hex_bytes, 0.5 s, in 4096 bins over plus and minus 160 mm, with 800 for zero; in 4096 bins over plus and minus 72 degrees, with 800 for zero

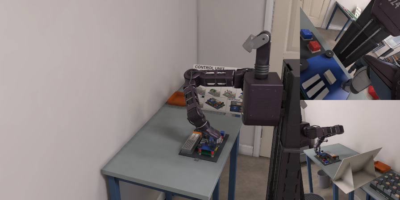R 280 926 1459, -1 100 0, 98 1 -18, 17, tips 14 19 104, 13 60 106, 6 36 63, -8 34 55, -18 33 50. Base. Camera 992, -2 41 91, 100 5 0

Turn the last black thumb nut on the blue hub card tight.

6AD7257FD800800800CBB7D87D8801800800800800800800800800800800800800800800800
